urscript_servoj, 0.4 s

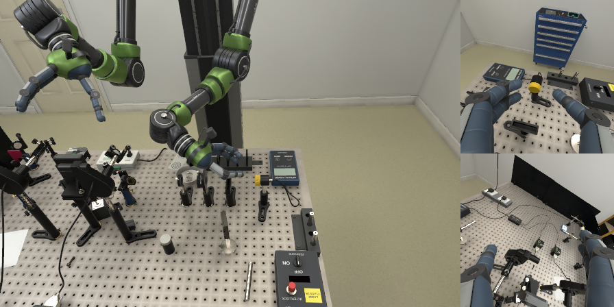R joints 10 24 119 44 -111 52, 669 -224 445, 86 8 -51, 35 -81 46, 126, tips 0 -75 146, 12 74 147, -12 74 147. L joints -31 27 63 -67 -86 -159, 586 138 194, -14 85 -51, 99 16 1, 48, tips 0 33 145, 12 -32 147, -12 -33 146. Torso joints 829. Camera 1166 188 751, -75 -9 -66, -6 100 -6
servoj([0.1790, 0.4208, 2.0718, 0.7660, -1.9322, 0.9119]) # right
rq_move(0) # right
set_thumb([0.000, -0.075, 0.146]) # right
set_index([0.012, 0.074, 0.147]) # right
set_middle([-0.012, 0.074, 0.147]) # right
servoj([-0.5483, 0.4626, 1.0929, -1.1758, -1.5056, -2.7779]) # left
rq_move(157) # left
set_thumb([0.000, 0.033, 0.145]) # left
set_index([0.012, -0.032, 0.147]) # left
set_middle([-0.012, -0.033, 0.146]) # left
set_torso([0.829])

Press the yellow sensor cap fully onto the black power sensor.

servoj([-0.5530, 0.4687, 1.0963, -1.1766, -1.5160, -2.7863]) # left
